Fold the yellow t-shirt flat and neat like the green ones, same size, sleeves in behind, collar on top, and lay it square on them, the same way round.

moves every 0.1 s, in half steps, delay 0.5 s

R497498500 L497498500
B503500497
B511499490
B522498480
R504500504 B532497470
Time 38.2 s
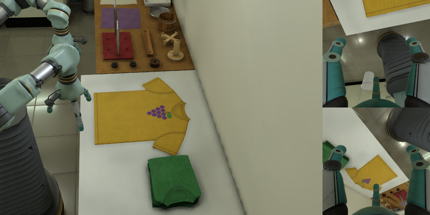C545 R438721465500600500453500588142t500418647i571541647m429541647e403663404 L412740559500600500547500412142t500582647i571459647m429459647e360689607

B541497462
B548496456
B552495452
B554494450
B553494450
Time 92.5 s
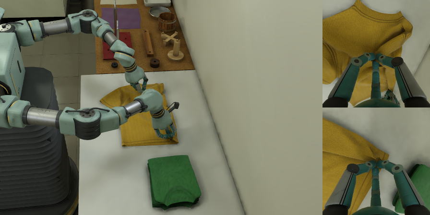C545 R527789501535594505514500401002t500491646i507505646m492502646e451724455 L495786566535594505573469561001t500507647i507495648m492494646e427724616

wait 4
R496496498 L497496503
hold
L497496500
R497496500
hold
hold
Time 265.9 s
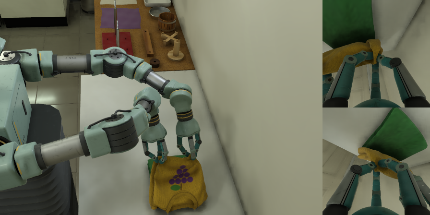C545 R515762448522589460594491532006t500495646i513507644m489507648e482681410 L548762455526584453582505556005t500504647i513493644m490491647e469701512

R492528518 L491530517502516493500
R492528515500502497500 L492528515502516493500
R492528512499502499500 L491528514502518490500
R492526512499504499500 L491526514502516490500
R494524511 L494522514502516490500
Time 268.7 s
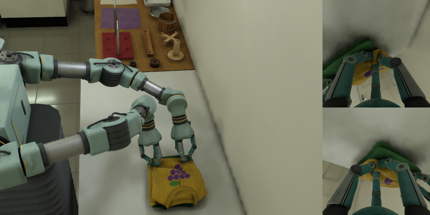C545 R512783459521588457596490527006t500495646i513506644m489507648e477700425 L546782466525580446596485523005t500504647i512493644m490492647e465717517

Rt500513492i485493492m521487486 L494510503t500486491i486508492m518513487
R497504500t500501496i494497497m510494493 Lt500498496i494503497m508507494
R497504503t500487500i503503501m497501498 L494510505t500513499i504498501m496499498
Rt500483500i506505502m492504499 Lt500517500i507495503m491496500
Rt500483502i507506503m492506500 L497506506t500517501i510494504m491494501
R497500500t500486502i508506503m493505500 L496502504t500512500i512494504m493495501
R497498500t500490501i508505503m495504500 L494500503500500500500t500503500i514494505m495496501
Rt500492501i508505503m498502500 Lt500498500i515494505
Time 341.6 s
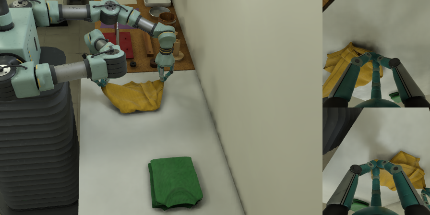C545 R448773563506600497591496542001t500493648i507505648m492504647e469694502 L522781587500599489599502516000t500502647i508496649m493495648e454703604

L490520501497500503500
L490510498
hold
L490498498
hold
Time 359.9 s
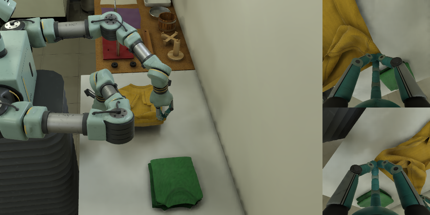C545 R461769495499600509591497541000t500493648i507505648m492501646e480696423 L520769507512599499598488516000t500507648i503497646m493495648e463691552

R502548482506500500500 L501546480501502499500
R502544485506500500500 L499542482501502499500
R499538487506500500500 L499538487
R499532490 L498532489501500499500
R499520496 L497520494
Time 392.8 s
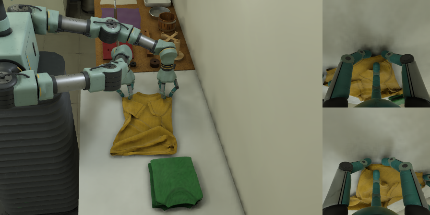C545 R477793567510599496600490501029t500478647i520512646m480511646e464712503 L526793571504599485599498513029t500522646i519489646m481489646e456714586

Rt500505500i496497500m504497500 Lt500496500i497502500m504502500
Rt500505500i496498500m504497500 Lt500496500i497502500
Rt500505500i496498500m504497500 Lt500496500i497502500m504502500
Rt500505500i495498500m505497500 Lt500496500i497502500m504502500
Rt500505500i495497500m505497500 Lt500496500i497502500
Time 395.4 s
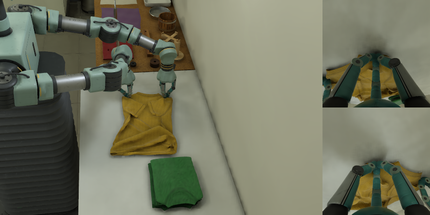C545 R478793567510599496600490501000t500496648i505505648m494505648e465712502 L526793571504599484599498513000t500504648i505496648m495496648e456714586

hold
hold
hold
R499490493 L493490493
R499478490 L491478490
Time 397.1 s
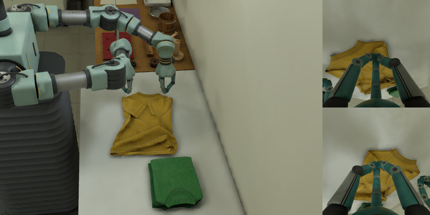C545 R478779562511599498599489501000t500495648i507505649m493505649e469700495 L524779566508598484599494512000t500504648i505496648m494496649e454702597

Lt500495497
Lm507504496
hold
Rt500504498m506497497
hold
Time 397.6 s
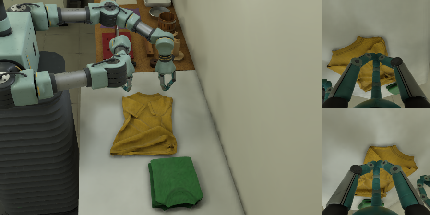C545 R477776561511599498599489501000t500494648i507504648m493504649e470698494 L524776565508598484599494513000t500507647i506496648m493496648e454700598

hold
Ri495497497
Lm507503496
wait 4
Li494503496
Rt500503498
hold
Ri494497497
Rt500504497i494496496m506497496 Lt500496498m506503497
hold
Rt500505498i493496496m507497496 Li494503497
R500506500t500501499i497499498m503499498 L497496500t500500498i497501498m503501497
R500518503t500488501i509505500m491506500e497526506 L497496506499502501500t500513500i509494500m491494500
R501528507499500501500t500475500i520512500m480513500 L497498508t500525500i521487500m479487500
R501530510496500501500t500474499i523513499m478514499 L497498514496504501500t500526500i523486500m477486500
R502526511494500503500t500483499i517510499m483509499 L497496514496504501500i517491500
R501526513494498503500m492504499 L498494518496504501500m492496499
R502526511496498501500t500498500i503502500 L496498517497504503500t500501500i503499500
R504526513496498501500i501500500 L496496517497504503500
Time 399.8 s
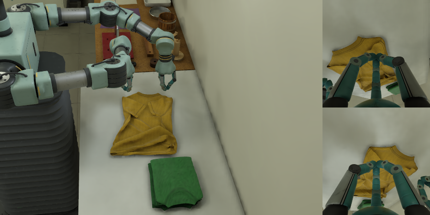C545 R478778562511599498599489501009t500487647i510506647m490506647e469702495 L524776566508598483599494512009t500514647i510493647m490493647e454701598

R504522513496500501500t500501500i500499500 L495498513497504503500
R502520514494500503500m500499500 L497496511496504501500t500499500i499501499m500501500
R502516511 L497498508
R502516511496500501500 Li500501500
R502512509497500500500
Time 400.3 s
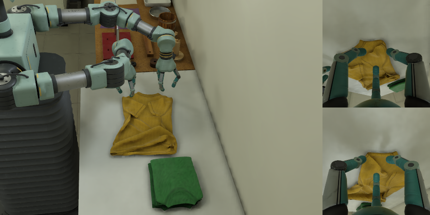C545 R479785565509599494600491502054t500465646i530518646m471518647e466706502 L524776570506598480599496509054t500535646i530482647m470482647e454702599

R501512507497498500500
R500510503
R497510500
R497506497
R499504496
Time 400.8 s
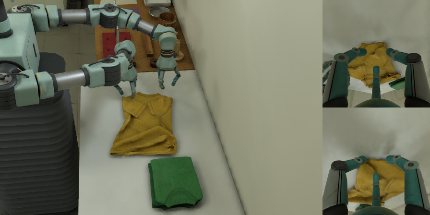C545 R480790568507599490600493502053t500466646i530517646m470517647e462709509 L525776572504597477600497507053t500534646i530483646m470483646e454703599

R500502497
hold
R497500497
hold
hold
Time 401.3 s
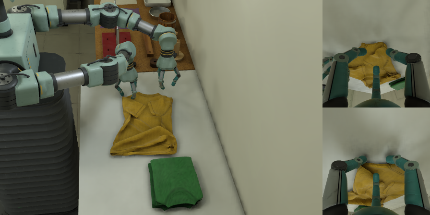C545 R480793569508599489600493503053t500466646i530517646m470517647e461711510 L525776572505597478600497507053t500534646i530483647m470483646e454703599

Rm501500500
R499500496503500503500t500504500i496498500m504498500
R500502494507500505500
Rt500504500i496498500m504498500
R499502493t500504500i496498500m504498500
R499500493t500504500i496498500m504498500
Rt500504500i496498500m504498500
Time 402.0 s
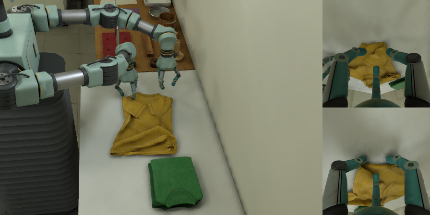C545 R480793569507599489600493503052t500466646i530517646m471517647e461712510 L525776572505597478600497507053t500534646i530483647m470483646e454703599

R500500494t500504500i496498500m504497500
R500500494t500504500i496498500m504497500
Rt500504500i496498500m504497500
R500500494t500504500i497498500m505498500
R500500494t500504500i497498500m505498500
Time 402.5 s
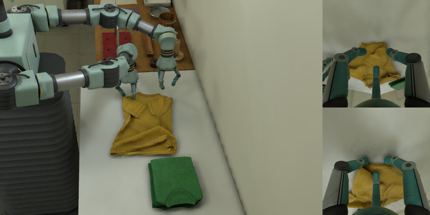C545 R480793568505600492600495503039t500473646i524514646m477513647e462712508 L524776572505597478600497507053t500534646i530483647m470483646e454703599

R500500492t500504501i497498501m505498500
Rt500504501i497498501m505497500
Rt500504500i496498500m505497500
R500500494t500505500i495497500m505497500
R500500494t500505500i495497500m505497500
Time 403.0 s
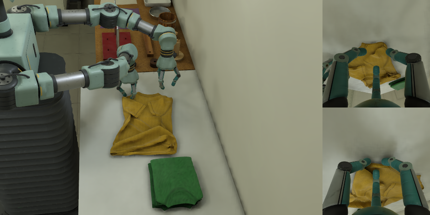C545 R481794568505600492600495503027t500478646i519511646m483510647e462712507 L524776572505597478600497507053t500534646i530483647m470483646e454703599

Rt500505500i495497500m505497499
Rt500505500i495498500m506497499
Rt500505500i495498500m505497500
Rt500505500i495497500m505497500
Rt500506499i495497499m501499499
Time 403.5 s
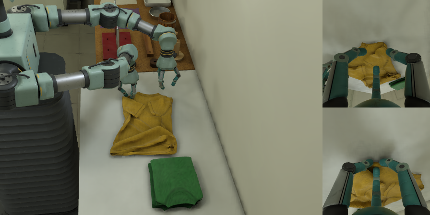C545 R481793567505600492600495503013t500485647i514508647m489506647e463712507 L525776572505597478600497507053t500534646i530483647m470483646e454703599

Rt500507499i493496499
Rt500503498i493496498
Rt500501499i493496499
Rt500504498i495497497m505497497
Rt500511495i488493492m513493493
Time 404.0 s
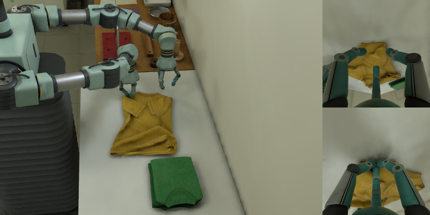C545 R481793567506600492600495503003t500490648i509505648m493504648e463712507 L524776572505597478600497507053t500534646i530483647m470483646e454703599

Rt500517491i482489486m520489487
Rt500519489i478487483m524487483
R496498496503500500500
R495494494507500499500
R493490493511500498500
R492484491514500495500
R492480491516500494500
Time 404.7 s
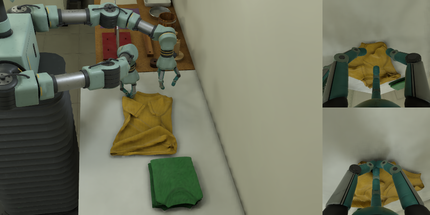C545 R481793567506600492600495503000t500493647i506503648m491505648e463712507 L525776572505597478600497507053t500534646i530483647m470483646e454703599

R492478491516500494500
R492480494514500495500
R492484494513500496500
R493488495509500498500
hold
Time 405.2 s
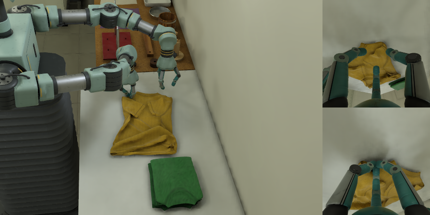C545 R481792566508600499600492503000t500493647i506503647m491505648e466711500 L525776572504597478600497507053t500534646i530483647m470483646e454703599

hold
hold
hold
hold
hold
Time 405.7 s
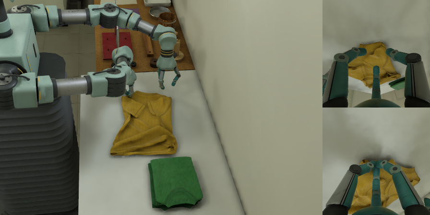C545 R479789566511599508599489502000t500493647i506503647m491505648e469710493 L525776572505597478600497507053t500534646i530483647m470483646e454703599

R499498499501500499500
hold
hold
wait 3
R499496496
hold
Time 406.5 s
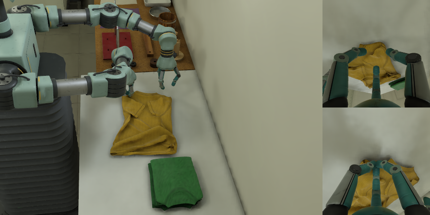C545 R479789566511599509599488502000t500493647i506503647m491505648e469710493 L525776572505597478600497507053t500534646i530483647m470483646e454703599

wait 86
R497498497503500500500 L494512497503500503500
R497500497508498500500 L493528498506500503500
R499502496511498500500 L493538498507500505500
R502502496514500501500 L493538498508500503500
R500502497514500501500 L494534497510500505500
R500504497514500501500 L493532498510500505500
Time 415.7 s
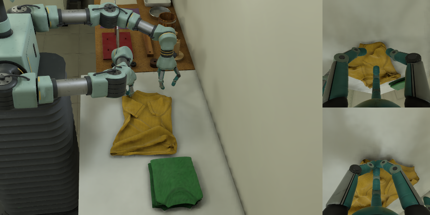C545 R480789566511599509599488502000t500494647i506502647m492506648e469710493 L525777572504597478600497507053t500534646i530483647m470483646e454703599

R497504497514498501500 L492528500510500505500
R499502496511500500500 L492524500511500503500
R499500499508500500500 L490522498511502503500e510530428
R499498499e497514494 L490518498510500505500e505532420
L490514498e500530421
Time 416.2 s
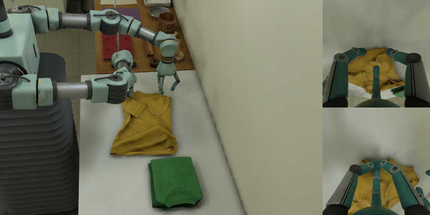C545 R480790566511598519599489501000t500494647i506502647m492506648e471713487 L524786572500599484600501507053t500534646i530483647m470483646e456709591

L489512497e498532439
L490506498e498520469
L487504498501500499500e497512494
hold
L487500498
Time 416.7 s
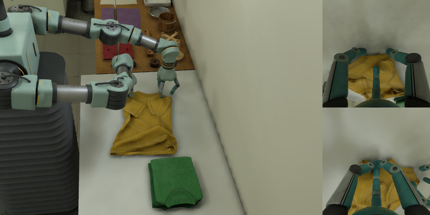C545 R480790566510596525599489501000t500494647i506502647m492506648e471716483 L524792573496599490600504507053t500534646i530483647m470483646e457715578

Li500499500
hold
hold
hold
hold
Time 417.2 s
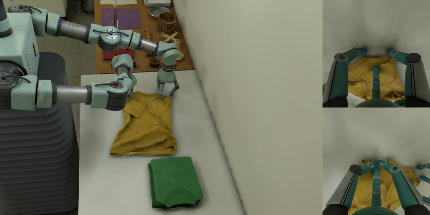C545 R480790566510596525599489501000t500494647i506502647m492506648e471716483 L524793573497600491600504507052t500534646i529484646m470483646e457717574

Li501498501
Lt500495500i497501501m504502500
Le499500514
L489500497t500495500i496502500m504502500
Lt500495500i496502500m504502500
L489500494t500496500i496502500m504502500
Lt500495500m504502500e499510487
L490500493t500496500i496501500m504502500e499512487
Lt500496500i496501500m504502500e499514479
